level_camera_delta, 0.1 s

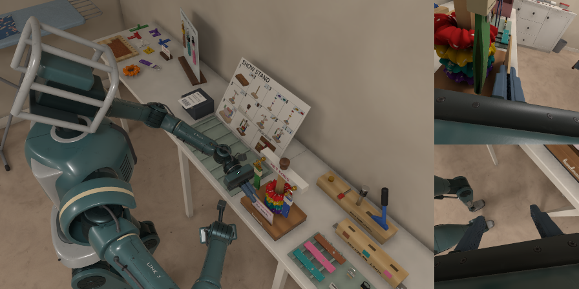R -10 1059 605, -6 86 51, 99 0 13, 78. L 128 1071 750, 55 28 -79, -82 0 -57, 3. Base. Camera 1932, 0 72 69, 100 1 0

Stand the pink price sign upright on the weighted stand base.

L500502500500500500497 B500500500
